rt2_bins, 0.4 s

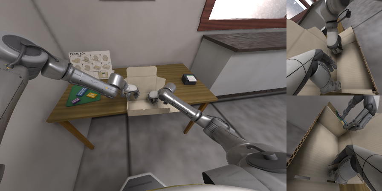R 668 -204 819, 23 -13 -96, 47 88 0, 0, tips 17 40 133, 23 54 133, 6 54 133, -11 55 130. L 656 -29 910, 12 10 -99, -35 93 5, 39, tips 14 -23 134, 24 -78 136, 7 -78 135, -12 -79 131. Base. Head -11 44. Camera 132 -14 1445, 70 -13 -70, -19 -98 0

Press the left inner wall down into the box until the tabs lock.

0 128 128 128 128 128 128 255 128 128 128 128 128 128 128 128 128 128 128 128 124 113 118 134 154 171 158 128 128 128 128 128 128 128 128 128 128 128 128 128 128 128 128 128
